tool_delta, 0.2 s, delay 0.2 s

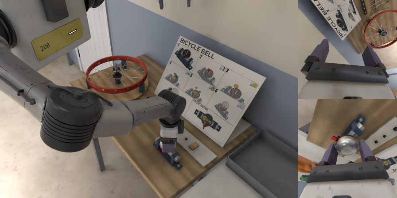R 61 635 515, 0 100 0, 6 0 100, 62. L 99 300 922, 10 99 -14, -99 12 12, 94. Base. Camera 1539, -1 65 76, 100 1 0

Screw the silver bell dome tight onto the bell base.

R501500500500500500492 L500500500
